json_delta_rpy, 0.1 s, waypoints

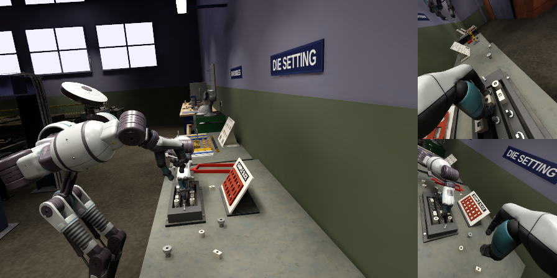R 775 -506 1183, 12 16 -98, 57 79 20, 16, tips 21 33 153, 23 84 155, 9 54 93. L 699 -179 945, 0 -4 -100, -27 96 -4, 7, tips 21 -38 153, 24 -77 154, 9 -55 80. Base. Camera 1060 -1370 1497, -17 96 -22, 98 16 -8

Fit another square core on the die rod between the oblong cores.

{"right": {"position": {"x": -0.1, "y": 0.7, "z": -0.9}, "rotation": {"roll": 0.0, "pitch": 0.0, "yaw": -0.7}, "grip": 0.14, "thumb": {"thumb_x": -0.1, "thumb_y": 0.2, "thumb_z": 0.0}, "index": {"index_x": -0.2, "index_y": 0.2, "index_z": -0.1}, "middle": {"middle_x": -0.8, "middle_y": 0.1, "middle_z": 0.3}}, "left": {"position": {"x": -0.2, "y": 0.0, "z": -6.4}, "rotation": {"roll": 0.0, "pitch": 0.0, "yaw": -0.5}, "grip": 0.00, "thumb": {"thumb_x": 1.2, "thumb_y": -12.7, "thumb_z": -3.8}, "index": {"index_x": 1.9, "index_y": 12.8, "index_z": -3.9}, "middle": {"middle_x": 0.0, "middle_y": 0.0, "middle_z": -0.1}}, "base": {"forward": -0.1, "left": 0.2, "turn_left": 0.0}}
